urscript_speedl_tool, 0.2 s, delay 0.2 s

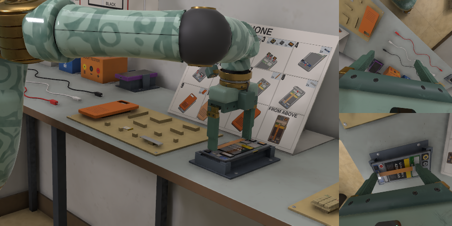R 148 378 1093, 0 100 0, 72 0 69, 104. L -306 122 1540, 1 100 0, -93 1 37, 110. Camera 429, 1 29 96, 100 -4 0

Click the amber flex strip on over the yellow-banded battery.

speedl(in_tool([0.000, 0.004, 0.014, 0.00, 0.00, 0.00]), a=5) # right
rq_move(36) # right
speedl(in_tool([0.000, 0.000, 0.000, 0.00, 0.00, 0.00]), a=5) # left
rq_move(0) # left
